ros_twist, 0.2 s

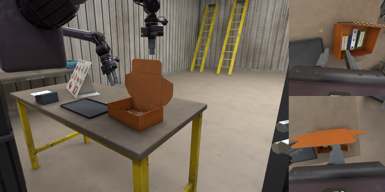R 548 -89 1148, 0 0 -100, 0 -100 0, 0. L 469 149 971, 3 -44 -90, -1 -90 44, 42. Base. Camera -80 -719 1181, 65 71 -28, 74 -68 -2

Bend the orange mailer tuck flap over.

right_twist: {linear: {x: 0.001, y: 0.000, z: -0.001}, angular: {x: 0.00, y: 0.00, z: 0.00}}
right_gripper: {position: 0.000}
left_twist: {linear: {x: 0.073, y: 0.223, z: 0.047}, angular: {x: -0.55, y: 0.09, z: -0.04}}
left_gripper: {position: 0.042}
cmd_vel: {linear: {x: 0.000, y: 0.000}, angular: {z: 0.00}}
